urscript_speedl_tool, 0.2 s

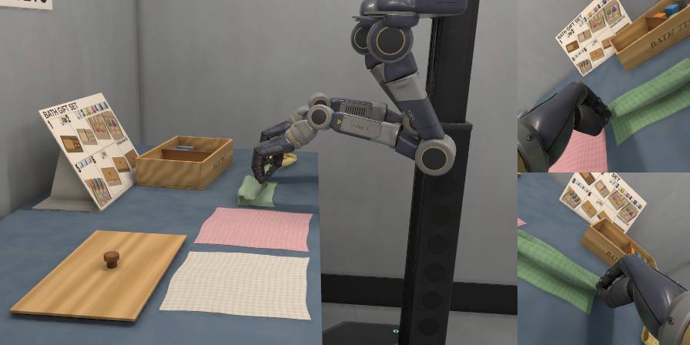R 37 397 1657, -21 98 -5, -97 -21 9, 0, tips 15 36 123, 21 46 124, 6 47 125, -12 47 122, -28 49 109. L 18 396 1448, -21 97 9, 97 22 -9, 0, tips 13 -41 121, 21 -45 124, 3 -46 125, -12 -47 122, -28 -49 109. Base. Camera 475, 0 26 97, 100 -2 0

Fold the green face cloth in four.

speedl(in_tool([-0.009, -0.062, 0.057, -0.16, -0.02, -0.02]), a=5) # right
rq_move(255) # right
set_thumb([0.000, 0.000, 0.000]) # right
set_index([0.000, 0.000, 0.000]) # right
set_middle([0.000, 0.000, 0.000]) # right
set_ring([0.000, 0.000, 0.000]) # right
set_little([0.000, 0.000, 0.000]) # right
speedl(in_tool([-0.003, 0.068, 0.055, 0.16, 0.00, 0.01]), a=5) # left
rq_move(255) # left
set_thumb([0.000, 0.000, 0.000]) # left
set_index([0.000, 0.000, 0.000]) # left
set_middle([0.000, 0.000, 0.000]) # left
set_ring([0.000, 0.000, 0.000]) # left
set_little([0.000, 0.000, 0.000]) # left
set_base([0.000, 0.000, 0.00])
